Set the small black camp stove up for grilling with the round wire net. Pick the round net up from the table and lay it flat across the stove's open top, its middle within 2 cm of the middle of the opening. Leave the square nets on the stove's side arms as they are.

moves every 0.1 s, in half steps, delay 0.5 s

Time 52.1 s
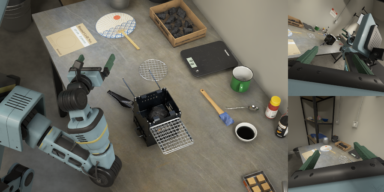C550 R469800542530507595591468473110e476866469 L349807613590506457463459416110e269873621

hold
R506500511500502502500
R516500528499506504494
R533506548499512506500
R552516567499520510496
R565526574498526512500
R569534571498528514495
R572542567498528516500
R573550562496530517496
R569556559496532517500
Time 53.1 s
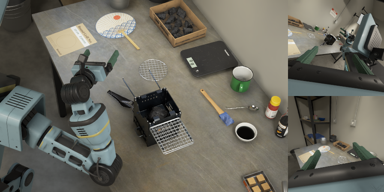C550 R476801552539510592590472465100e477862469 L349807613590506457463459416110e269873621

R563562558499532518496
R556568555499532518500
R552572553496534517496
R542574553496534517500
R532578552497532519496
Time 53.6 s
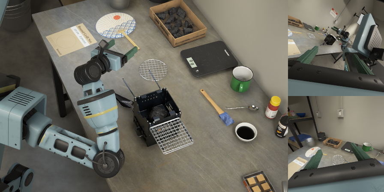C550 R493812569558519579581483445091e480854470 L349807613590506457463459416110e269873621

R524582553497532519500
R516584554497532519496e504432588
R508586555496532517500
R502588556496530517496
R504586556498530516500
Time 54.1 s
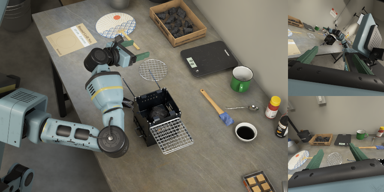C550 R507831584575532558563493422079e483837479 L349807613590506457463459416110e269873621

R508586555498528516500
R520582554498526516500
R533576550498524514500
R540560541497518510500
R538542529499510506500
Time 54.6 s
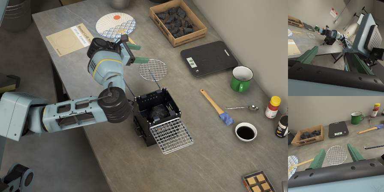C550 R510855599582546533538499407071e484819504 L349807613590506457463459416110e269873621

R529524518
R520514511
R511506507
hold
hold
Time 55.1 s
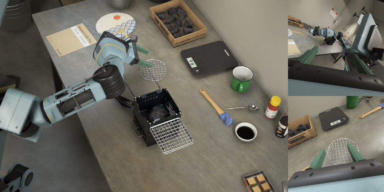C550 R518875613581557513516500401071e478820531 L349807613590506457463459416110e269873621

R500502500
R496514503500502500500
R491526507
R493528505e500518512
R498524502
R502520500
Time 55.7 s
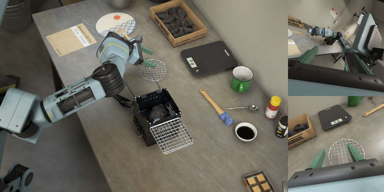C550 R522878615581557513516500401071e477822535 L349807613590506457463459416110e269873621

R500514500
R500506500
hold
R500504500500500502500
R500504500500500502497
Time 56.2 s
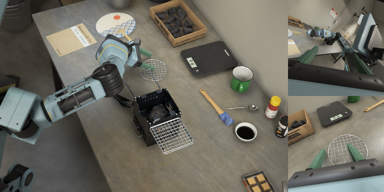C550 R521884616581557512515500401071e477825537 L349807613590506457463459416110e269873621

hold
R500504500500500500497
hold
R500504500500500502497
hold
R500504500502500502497
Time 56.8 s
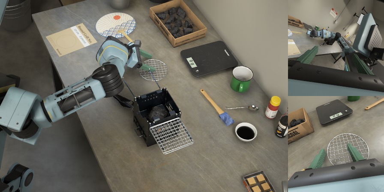C550 R521885616581557512515500401068e477826538 L349807613590506457463459416110e269873621

hold
hold
hold
R506484499
R512462498
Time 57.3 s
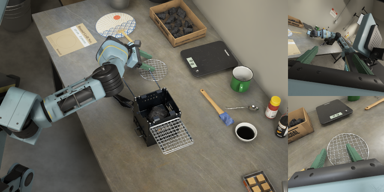C550 R521885616581557512515500401064e477826538 L349807613590506457463459416110e269873621

R521432493
R528412486
R529406474
R523410460e513476448
R517416445500496498500
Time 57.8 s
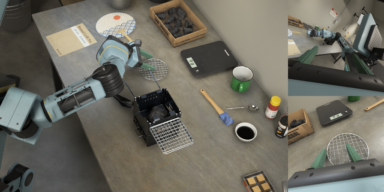C550 R522883616581557512515500401063e477825537 L349807613590506457463459416110e269873621

R511424432500494498500
R503434421500494500500
R496446416500492500500
R491456408500492500500
R489464405498492500500
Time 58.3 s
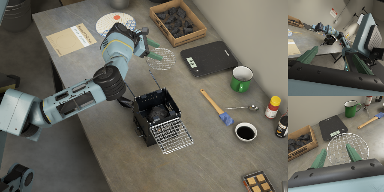C550 R528860608581558513515500401063e479817527 L349807613590506457463459417110e269873621

R486470401498492500500
R484476399500492500500
R482484400500492500500
R484490399500492500500
R486496397498492500500
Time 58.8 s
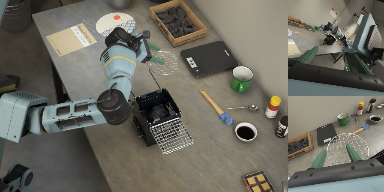C550 R527844585580557519523501403063e483818501 L349807613590506457463459417110e269873621

R488500399498494498500e477598449
R490504413500494498500e472580458
R494506426
R497502448
R500506468498500502500
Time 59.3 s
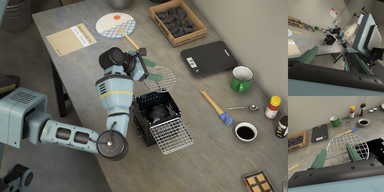C550 R522839555577558527532501405063e482846474 L349807613590506457463459417110e269873621

hold
R501500496
hold
hold
R498512500
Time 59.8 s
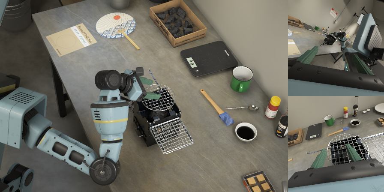C550 R520840537576557529536500407063e476862466 L349807613590506457463459416110e269873621

R496524501
R498526500
R500524500
R500518500
R500512500
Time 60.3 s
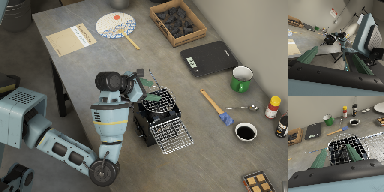C550 R520840537576558529535500407063e476862466 L349807613590506457463459416110e269873621

R500506500
hold
R500500500
hold
R500500500500500498505
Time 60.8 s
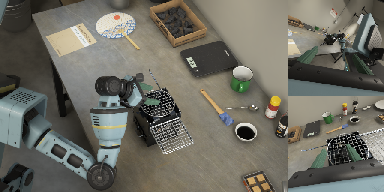C550 R520846537576558529535500406063e473867464 L349807613590506457463459416110e269873621

hold
R500500500500500500500
hold
R500498500
R498488500
R496472501500500500515
R489454495
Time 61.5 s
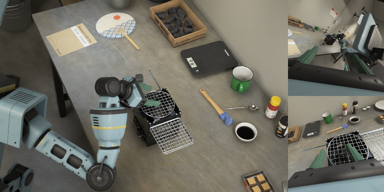C550 R520847537577557529535500406068e473867464 L349807613590506457463459416110e269873621

R481440491500500500527
R470438486
R466446487500500500513
R472460490
R483476494
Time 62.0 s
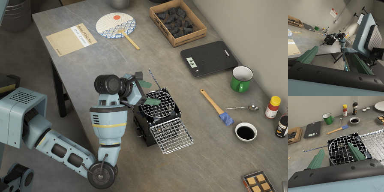C550 R519842537577557529535500406083e474865465 L349807613590506457463459416110e269873621

R492490497
hold
hold
hold
hold
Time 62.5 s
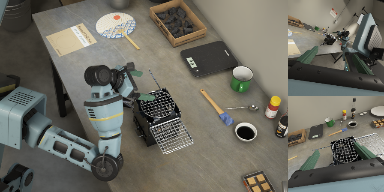C550 R511828534577557529536500407110e479856469 L349807613590506457463459416110e269873621

hold
hold
hold
hold
hold
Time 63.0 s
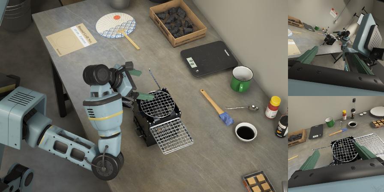C550 R511828533577557529536500407110e479855469 L349807613590506457463459416110e269873621

hold
hold
hold
hold
hold
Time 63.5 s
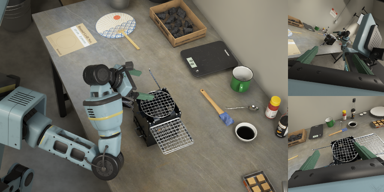C550 R511828533577557529536500407110e479855469 L349807613590506457463459416110e269873621

done
